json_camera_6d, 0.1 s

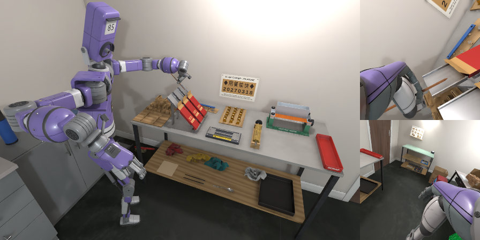R -174 173 680, 14 69 71, 87 25 -42, 88, tips 15 -5 124, 24 98 126, 6 98 125, -10 40 66. L -12 -300 1566, -48 61 63, -43 47 -77, 0, tips 18 -37 106, 19 -51 108, 7 -45 63, -10 -43 56. Base. Camera 881, -1 -84 -54
{"right": {"position": [-0.174, 0.173, 0.680], "rotation": [0.464, -0.677, 0.571, 0.874, 0.248, -0.417], "gripper": 0.088, "thumb": [0.015, -0.005, 0.124], "index": [0.024, 0.098, 0.126], "middle": [0.006, 0.098, 0.125], "ring": [-0.010, 0.040, 0.066]}, "left": {"position": [-0.012, -0.300, 1.566], "rotation": [0.769, 0.639, -0.036, -0.425, 0.468, -0.775], "gripper": 0.000, "thumb": [0.018, -0.037, 0.106], "index": [0.019, -0.051, 0.108], "middle": [0.007, -0.045, 0.063], "ring": [-0.010, -0.043, 0.056]}, "base": [0.000, 0.000, 0.000]}

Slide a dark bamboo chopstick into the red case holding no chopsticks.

{"right": {"position": [-0.174, 0.173, 0.680], "rotation": [0.464, -0.677, 0.571, 0.874, 0.248, -0.417], "gripper": 0.088, "thumb": [0.015, -0.005, 0.124], "index": [0.024, 0.099, 0.126], "middle": [0.006, 0.099, 0.125], "ring": [-0.010, 0.040, 0.065]}, "left": {"position": [-0.007, -0.291, 1.570], "rotation": [0.745, 0.667, -0.007, -0.424, 0.465, -0.777], "gripper": 0.000, "thumb": [0.019, -0.042, 0.103], "index": [0.020, -0.046, 0.105], "middle": [0.007, -0.046, 0.063], "ring": [-0.010, -0.043, 0.056]}, "base": [0.000, 0.000, 0.000]}
